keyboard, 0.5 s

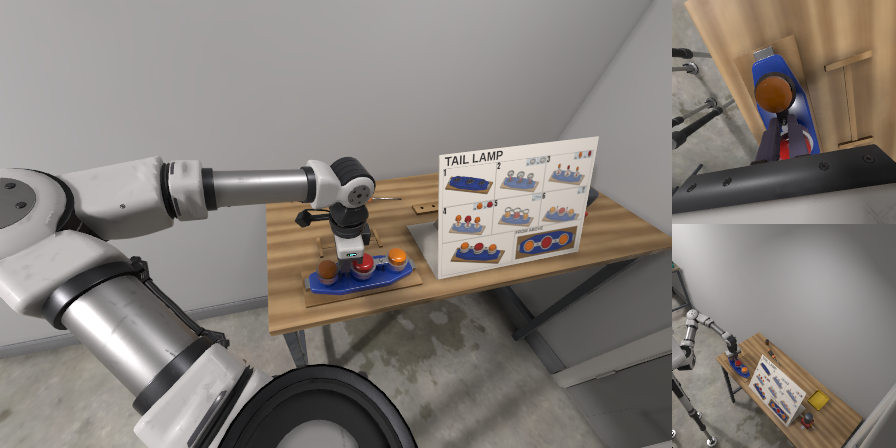R 20 456 323, -1 100 0, -12 0 99, 12. Base. Camera 534, 0 71 70, 100 0 0

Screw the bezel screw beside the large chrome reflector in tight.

> e11 x12
